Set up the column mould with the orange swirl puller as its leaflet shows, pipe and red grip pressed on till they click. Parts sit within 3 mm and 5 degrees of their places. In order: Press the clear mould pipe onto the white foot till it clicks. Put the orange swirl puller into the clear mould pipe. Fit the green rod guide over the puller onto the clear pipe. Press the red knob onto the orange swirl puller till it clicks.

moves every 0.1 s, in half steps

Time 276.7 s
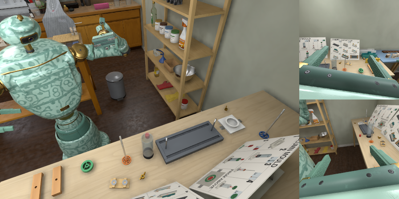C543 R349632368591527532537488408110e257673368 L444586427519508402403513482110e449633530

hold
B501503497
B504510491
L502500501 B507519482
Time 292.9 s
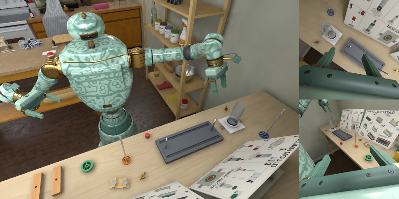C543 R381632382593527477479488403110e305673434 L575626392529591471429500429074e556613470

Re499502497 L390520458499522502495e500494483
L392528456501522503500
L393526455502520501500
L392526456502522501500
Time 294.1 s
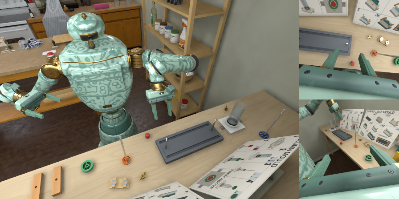C543 R381632382593527477479488403110e305673434 L507638366511591461404500474055e550612438

L387502463500530500497
L389500464500530500500
L387500463499530502497
L387500463499532502500
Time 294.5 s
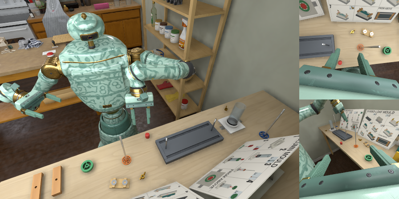C543 R381632382593527477479488403110e305673434 L483639358502591460400500495049e539611421

L396500467499530502500
L408500470499526502500
L429504475499520502497
L454506482499514502500
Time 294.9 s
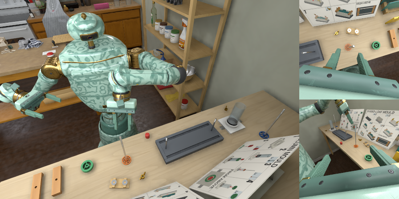C543 R381632382593527477479488403110e305673434 L465639352495592460401500512046e528611410

L475506490
hold
hold
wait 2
L500498500
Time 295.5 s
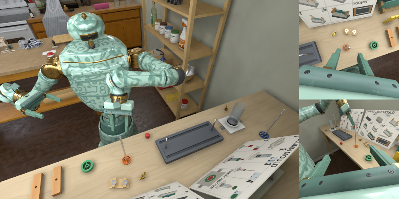C543 R381632382593527477479488403110e305673434 L463640351494591460401499514046e526611408

hold
L502498501
L502498501
hold
hold
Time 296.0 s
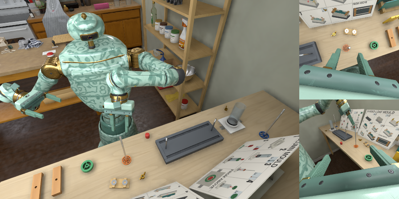C543 R381632382593527477479488403110e305673434 L463640351494591460401499514046e526611408

L499514494
L498530489
L498546482
L498552479
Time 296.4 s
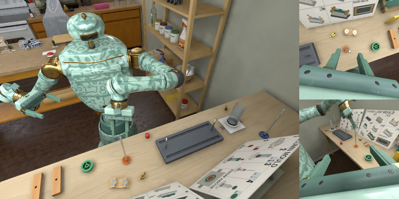C543 R381632382593527477479488403110e305673434 L463647348494591460401500514046e526615407

L498552479
L498542482
L499528487
L499518494
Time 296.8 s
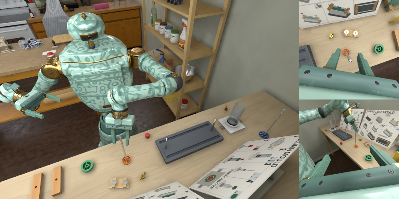C543 R381632382593527477479488403110e305673434 L463655345494591460401500514046e524620406

L499508497
hold
L500500500
L500500500500502500460
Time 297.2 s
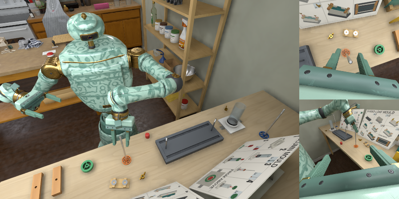C543 R381632382593527477479488403110e305673434 L463656344494591460401500514046e524621406

L500500500500500500460
L501500503500500500465
hold
hold
L500500500
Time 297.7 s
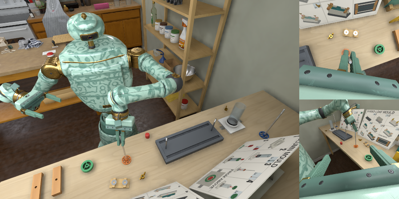C543 R381632382593527477479488403110e305673434 L463656345494591460401500514007e524621406

hold
hold
hold
hold
L500482500
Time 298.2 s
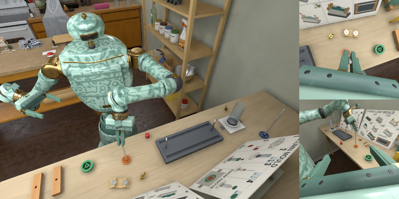C543 R381632382593527477479488403110e305673434 L463656344494591460401500514007e524621406

L502466501
L507462505500498500500
L514466507500494500500
L536460518500490500500
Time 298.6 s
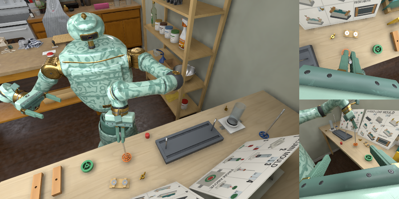C543 R381632382593527477479488403110e305673434 L464649345495591460401500512007e525617407

L559452527500486500500
L577444536500482500500
L586440541500480500500
L590440543501480498500
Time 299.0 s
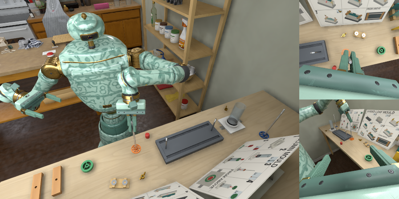C543 R381632382594527477479488403110e305673434 L479638352499591459400499500007e534611415

L594440543501480498500
L594440543501480498500
L594440543500480500500
L592444542500480500500
